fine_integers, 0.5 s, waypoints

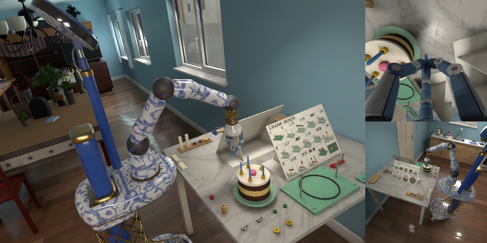R 491 -184 208, 0 1 -100, 76 64 1, 3, tips 0 -10 146, 8 5 146, -8 5 146. Base. Camera -106 -1057 876, 34 85 -41, 89 -43 -16
49145,-18407,20840,13253,28483,129,301,0,-966,14585,841,521,14643,-774,451,14640,0,0,0

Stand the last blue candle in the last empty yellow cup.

54967,-25602,23310,13249,28475,122,0,0,-107,14122,-79,-119,14111,127,-117,14110,-5,14,-3
